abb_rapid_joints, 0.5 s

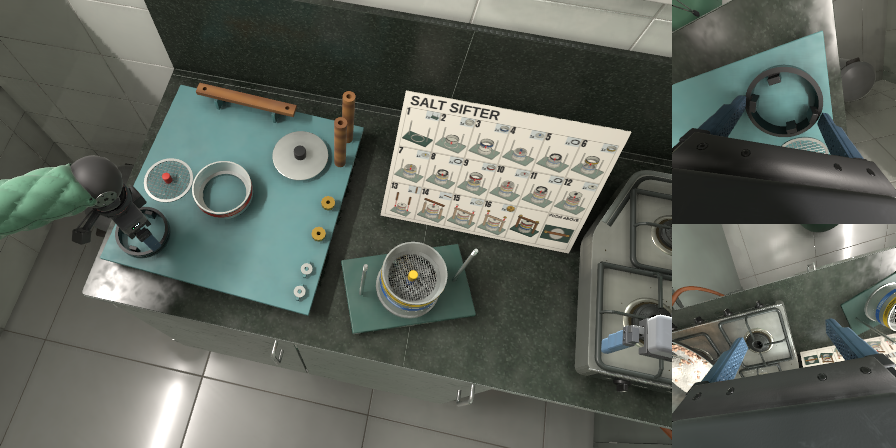R joints 103 82 -102 131 -89 89 -131, 548 -422 305, 0 0 -100, 0 100 0, 110. L joints 97 75 -122 113 81 -65 8, 625 495 86, 0 0 -100, 53 85 0, 101. Torso joints 799. Camera 333 3 1088, 37 9 -93, 24 -97 0
T_ROB_R: MoveAbsJ [102.6,81.8,-102.4,130.7,-88.8,88.8,-131.3], vmax, fine, tool0;
T_ROB_R: g_MoveTo 110.0;
T_ROB_L: MoveAbsJ [96.9,74.5,-122.4,112.8,81.1,-65.3,7.6], vmax, fine, tool0;
T_ROB_L: g_MoveTo 101.5;
Set_torso [798.5];

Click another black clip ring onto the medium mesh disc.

T_ROB_L: MoveAbsJ [96.9,74.4,-122.4,112.7,81.2,-65.4,7.6], vmax, fine, tool0;
T_ROB_L: g_MoveTo 79.0;
